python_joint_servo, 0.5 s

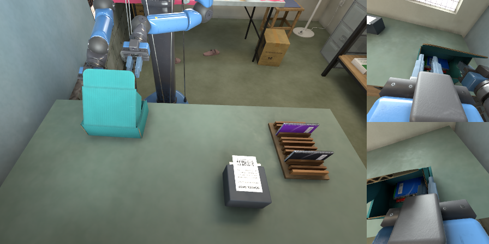R joints -20 -9 100 -24 -31 30, 558 -91 951, 88 10 -46, 9 -100 -4, 7. L joints -46 -17 115 -62 -59 69, 462 65 1028, 94 13 -33, 14 -99 3, 22. Torso joints 786. Base. Camera 968 352 1455, -60 -11 -80, -19 98 1
right.servo_j([-0.350, -0.152, 1.739, -0.415, -0.548, 0.515])
right.gripper.move(0.007)
left.servo_j([-0.799, -0.296, 2.012, -1.076, -1.038, 1.205])
left.gripper.move(0.022)
torso.move(0.786)
base.move(0.000, 0.000, 0.000)

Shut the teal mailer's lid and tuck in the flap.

right.servo_j([-0.351, -0.149, 1.736, -0.412, -0.553, 0.512])
left.servo_j([-0.805, -0.189, 1.906, -1.364, -0.963, 1.332])
